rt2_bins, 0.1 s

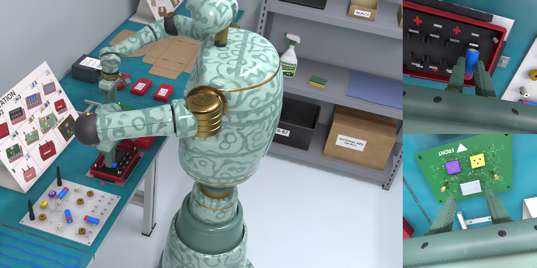R 500 -259 64, 1 0 -100, 13 99 0, 48. L 388 75 45, 0 0 -100, 12 99 0, 17. Base. Camera -62 1337 1226, 8 -79 -61, -98 -18 10

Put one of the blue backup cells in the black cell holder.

0 128 128 128 128 128 128 144 128 128 126 128 128 128 235 128 128 128
